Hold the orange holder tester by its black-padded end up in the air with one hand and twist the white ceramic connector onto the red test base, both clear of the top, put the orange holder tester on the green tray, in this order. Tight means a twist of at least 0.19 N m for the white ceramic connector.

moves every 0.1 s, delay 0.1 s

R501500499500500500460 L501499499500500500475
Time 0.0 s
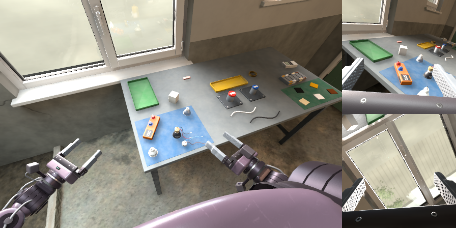C551 R545621321436507577428459444110e567598198 L425635319548507588588487454110e399598188

R499503502495501501460 L504501503498500501500
R496507506488501502460 L510504508495500503500
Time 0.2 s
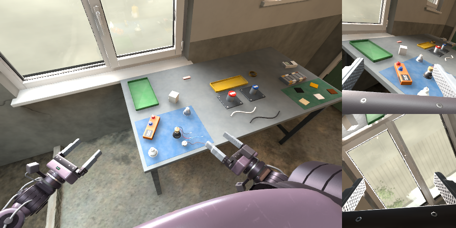C551 R545622321436508577428459444110e567598198 L425635320548508588588486454110e399598188

R495510509484502503500 L514505511494499504500
R495512509483502503500 L514506511493499504500
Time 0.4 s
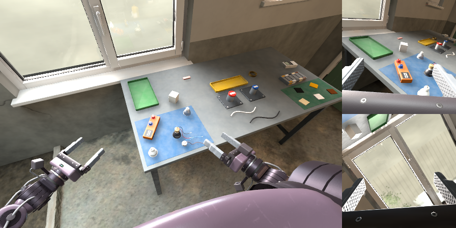C551 R543624323437515576428451450104e567599199 L428636322547512587588487454107e399598189

R495512508483503503460 L513506511492499504500
R494511508482504502461 L514505511493499504500
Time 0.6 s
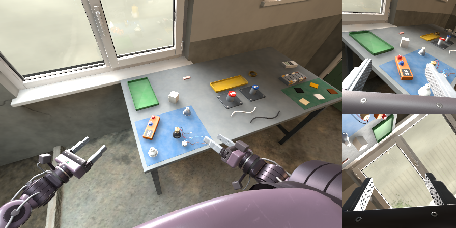C551 R542626325438523575429444458075e568601200 L430638324546519587589487456085e399599191

R494511508482504502500 L514505511493499503500
R494511508483505502500 L513506511493499504500
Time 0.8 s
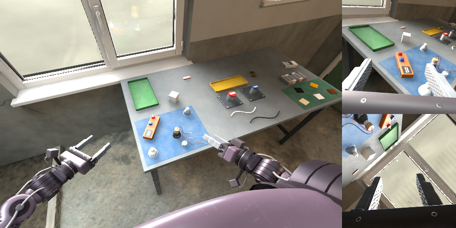C551 R540629327440533573429437469047e569602203 L434639327545525586589487457085e399600194

R494510508484505502500 L514506511493500504500
R494511508483506502500 L514506511493500504500
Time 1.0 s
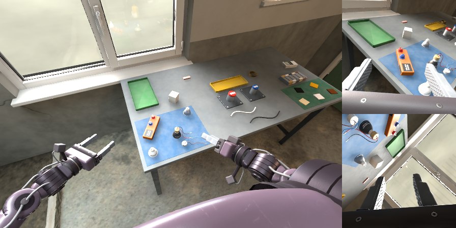C551 R539632329442541570429433480044e571605205 L436641330543530585590487459085e399602197

R495511508483506502500e505515521 L513506511493499504500
R495511508484507502500e505515523 L513505510493499504500
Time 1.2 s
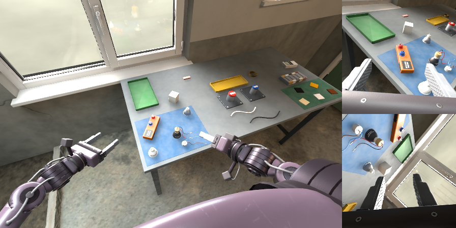C551 R537634331444549567429430493044e572608209 L439642333542536583591488459085e399603200

R494511508484508501500e508514524 L512505510493499504500
R494510507484508501500e509514527 L513505510493499504500
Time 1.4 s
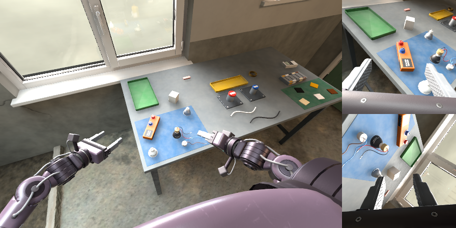C551 R536637333447557563430429506044e573611214 L442643335540542581591488461085e400605204

R495510507484508501500e508513530 L513505511493499504500
R495511507484509500500 L513506511493499504500
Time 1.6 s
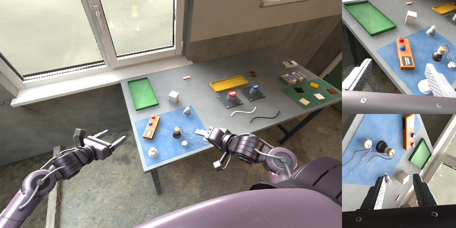C551 R534639334451564559431430519044e575614220 L445645338538548579592489462085e401606208

R494510507485509500500 L513506510493498504500
R494510507485510500500e510510539 L513505510493498504500
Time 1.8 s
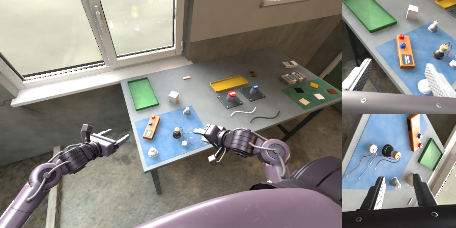C551 R533642336455571554433433532044e576617226 L447647340536553577593489464085e402608212

R495510507485510499500e517507543 L513505510493499504500
R495510507486510499500e520503546 L512505511493499503500
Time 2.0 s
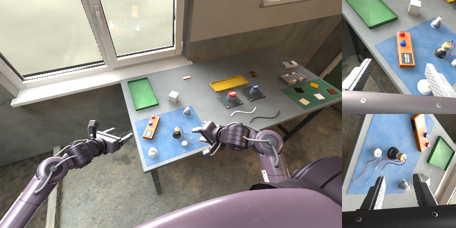C551 R532644338459577549436438544044e578619234 L450648343533558574593490466085e404609217

R495510507486511499500e517500549 L513505510493499504500
R494509507486512498500e514497552 L513505510493499504500
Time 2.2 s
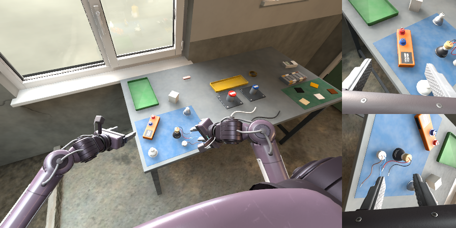C551 R530646340463582543439444556044e582619244 L453649345531563571594491467085e406610222

R493508507487512498500e523487557 L512505510493499504500
R493509507487512498500e535474564 L512505510493499504500
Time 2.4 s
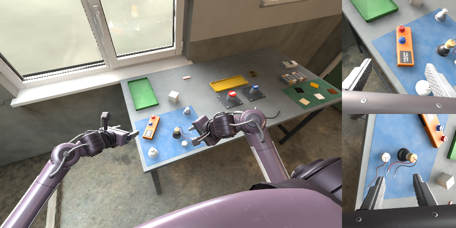C551 R529649341469587538444451567044e585619255 L456651348529568568594492468085e408611227

R495510506487512497500e533464567 L513505509493499504500
R496509506487513497500e522460564 L512505509493498504500
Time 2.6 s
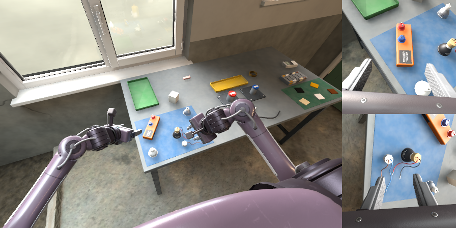C551 R527651343474591532449459576044e593613268 L458652350526572564595493469085e411611232

R495509506487513497500e510461559 L512505509493498504500
R494508505488513496500e499463554 L512505510493499504500
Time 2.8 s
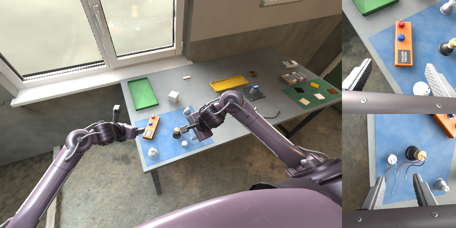C551 R526653345479595525456468584044e598605282 L461653352523576560596494471085e413611237

R494508505488513495500e491466549 L511505510493499504500
R494508505489513495500e485469543 L511504509494499504500
